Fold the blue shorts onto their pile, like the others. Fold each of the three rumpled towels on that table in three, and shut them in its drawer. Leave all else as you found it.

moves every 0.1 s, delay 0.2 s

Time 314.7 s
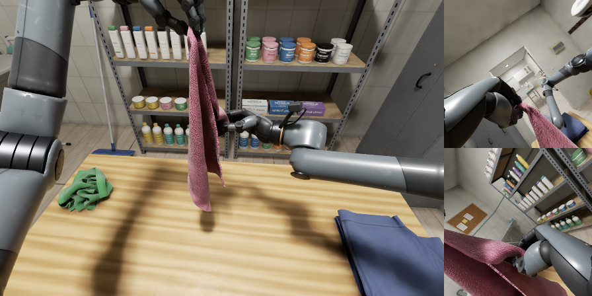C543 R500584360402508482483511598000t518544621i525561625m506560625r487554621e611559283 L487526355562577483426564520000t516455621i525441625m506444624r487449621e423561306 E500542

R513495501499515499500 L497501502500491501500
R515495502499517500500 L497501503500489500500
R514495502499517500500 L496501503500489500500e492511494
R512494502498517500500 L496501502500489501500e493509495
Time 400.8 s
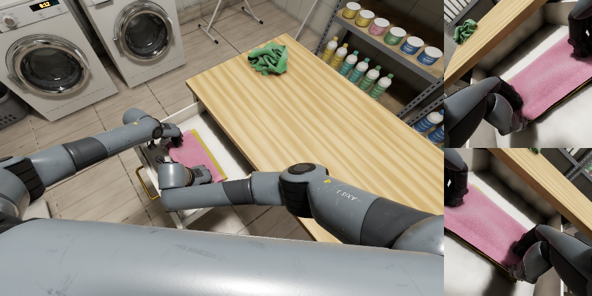C562 R477693313484598489581519555024t517527623i525567625m506567624r486566621e542604280 L449692355484598489419481445024t517474624i525433625m506433624r486434621e401595279 E505562

Rt500500501i500499500m500499500r500497500 Lt501493498i500505499m500502500r500501500
Ri500500501m500499501 Lt501496499i500504499m500502500r500502500
Rt500499501m500499501r500498500 Lt501495499i500505499m500503500
Ri500499500r500498500 Lt501496499r500502500
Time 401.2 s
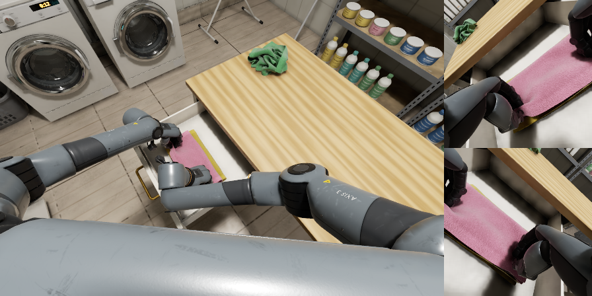C562 R477693313485598489581519555003t518541620i525558622m506562623r486560621e542604280 L449692355484598489419481445005t518460620i525440623m506436623r486438621e401595279 E505562

Rt500501500i500498500m500498500r500497500 Lr500502500
R500499500t500499500i500499500r500499500 Lt500498500i500503500m500502500r500501500
R500498500499500501500t499495502i500502501m500500501r500502500 L500499500499500501500t499508503i500495501m500498501r500497500
R500497500499500502500t499492502i500505501m500502501r500505500 L500498500498500502500t499507503i500497501r500499500
R500496500498500503500t499493503 L500497500498500502500t500501501i500499500m500500501r500501500
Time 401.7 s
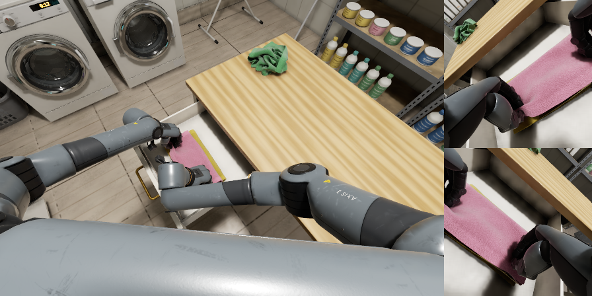C562 R477693313484598489581519555002t518540621i524557623m506560623r486558621e542604280 L449692355484598489419480445005t518461621i525440623m506438623r486441621e401595279 E505562

R500495500497500505500i500503501 L500496500497500504500t501494499i500503500m500502500
R500495500495500508500t500498501i500502501e516498506 L500495500495500507500t501492498i500504499r500502500
R499495500494500510500i500500501m500499500 L501495500493500509500m500502499r500502500
R499495500493500510500t500501500r500499500 L501495501493500510500
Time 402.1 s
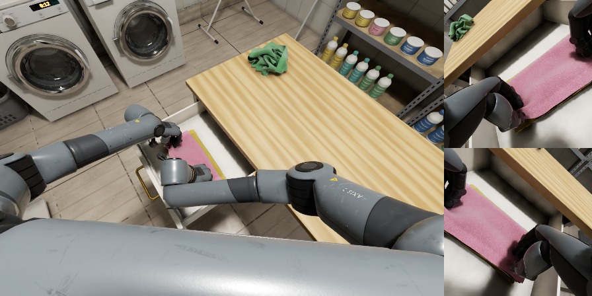C562 R477691313478596485580526555013t517532624i525561624m506562624r486562621e546604281 L449690354478596485420474446007t518462622i525439624m506438624r486441621e402594281 E505562

R498496499492500511500i500499500 L500496500493500511500t500499500i500501500m500501500
R498498498492500511500 L499498499493500511500t499500500r500501500
R498501498493500510500 L499501499493500510500
R497503498494500509500 L499503499493500509500t500501500r500501500
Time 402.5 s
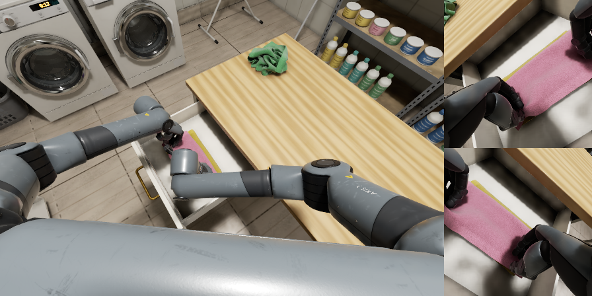C562 R475689312463590475574544551012t517533624i525561625m506561624r486561621e553604282 L448688354464590475426456449004t518460622i525441623m506439624r486442621e405593286 E505562

R497504498495500507500 L498504498495500507500t500502500i500500501
R498504498497500505500 L498504498497500505500t500503501i500499501
R499503499498500503500 L498503499498500503500
Lt500502501i500499500
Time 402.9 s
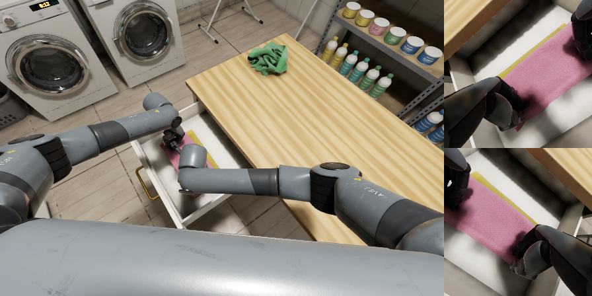C562 R473690311453582468568557546012t517533624i525561625m506561624r486561621e557605280 L447689353453582468432443454005t517461622i525441624m506439624r487443621e411594290 E505562

Lr500501500
Lt500501501
Li500499500
Lt500501500
hold
L499501499
hold
Lt500503501m500500501r500494500
